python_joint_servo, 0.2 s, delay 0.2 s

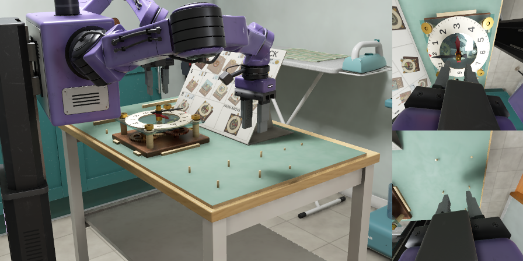R joints 128 65 49 119 -51 -94 57, 438 -281 131, 0 0 -100, 32 -95 0, 40. L joints 129 34 68 134 -42 -83 21, 303 64 169, 0 0 -100, -100 5 0, 37. Torso joints 753. Base. Camera -173 -1340 501, 37 88 -30, 92 -40 -2
right.servo_j([2.240, 1.139, 0.858, 2.073, -0.886, -1.641, 0.987])
right.gripper.move(0.040)
left.servo_j([2.249, 0.587, 1.189, 2.347, -0.724, -1.442, 0.363])
left.gripper.move(0.037)
torso.move(0.753)
base.move(0.000, 0.000, 0.000)

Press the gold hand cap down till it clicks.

right.servo_j([2.241, 1.140, 0.858, 2.073, -0.886, -1.642, 0.986])
left.servo_j([2.338, 0.985, 1.095, 2.428, -0.651, -1.682, 0.192])
left.gripper.move(0.044)
